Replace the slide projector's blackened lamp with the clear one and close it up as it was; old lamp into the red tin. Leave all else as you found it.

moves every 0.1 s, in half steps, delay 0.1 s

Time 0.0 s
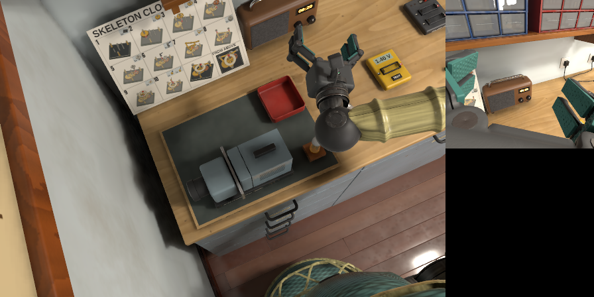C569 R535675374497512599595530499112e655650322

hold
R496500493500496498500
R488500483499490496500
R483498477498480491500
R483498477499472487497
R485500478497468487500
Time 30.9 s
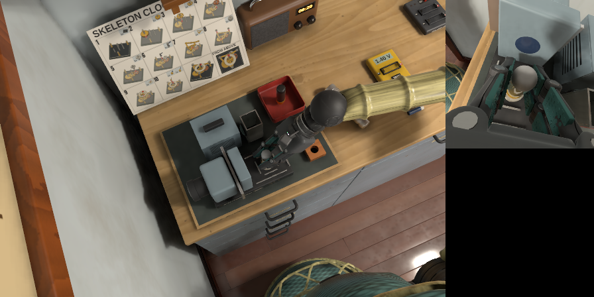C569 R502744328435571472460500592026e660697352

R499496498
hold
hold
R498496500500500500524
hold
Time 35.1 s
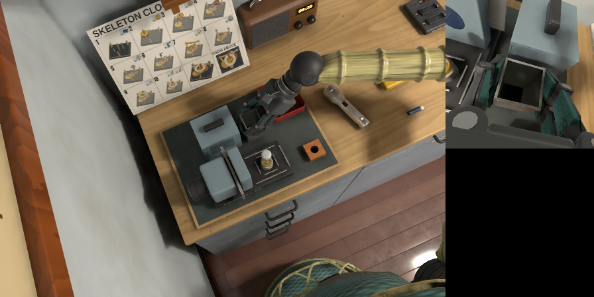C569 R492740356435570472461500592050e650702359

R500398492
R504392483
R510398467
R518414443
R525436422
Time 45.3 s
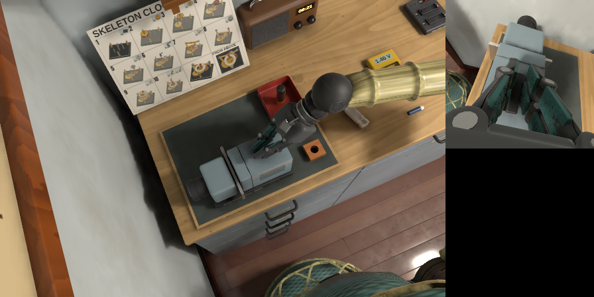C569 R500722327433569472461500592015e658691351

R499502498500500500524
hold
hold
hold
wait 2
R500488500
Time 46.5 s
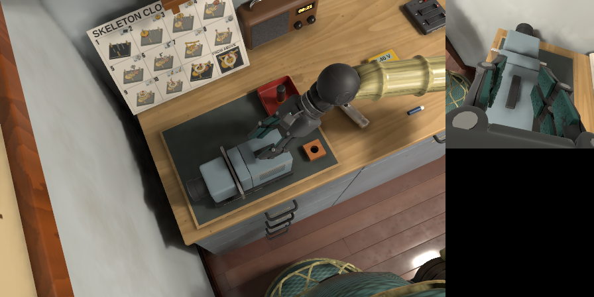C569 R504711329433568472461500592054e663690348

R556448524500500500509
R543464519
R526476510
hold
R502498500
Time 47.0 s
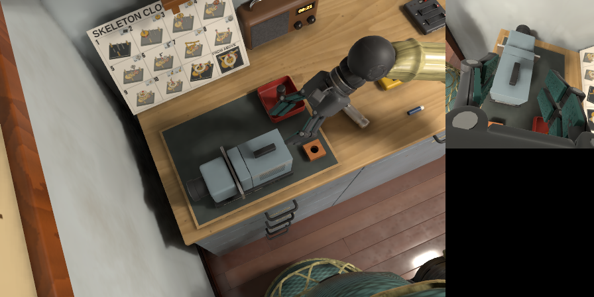C569 R516700334433568472461500592070e671691344

hold
hold
hold
hold
hold
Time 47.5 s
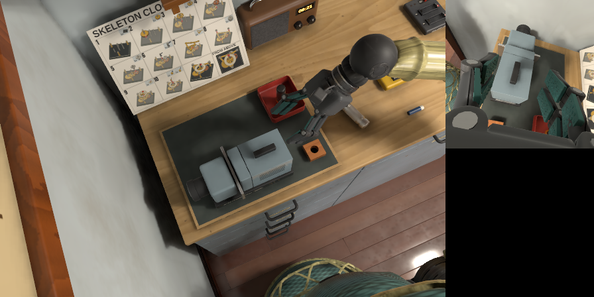C569 R516700334433568472461500592070e671691344

hold
hold
hold
hold
hold
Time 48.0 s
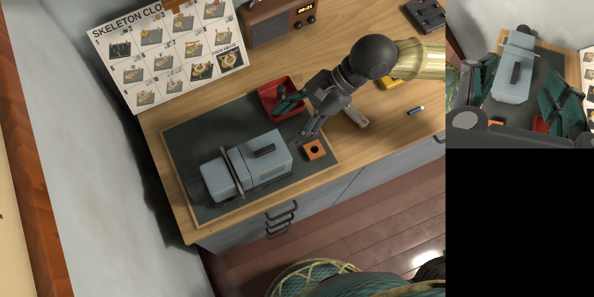C569 R516700334433568472461500592070e671691344

done
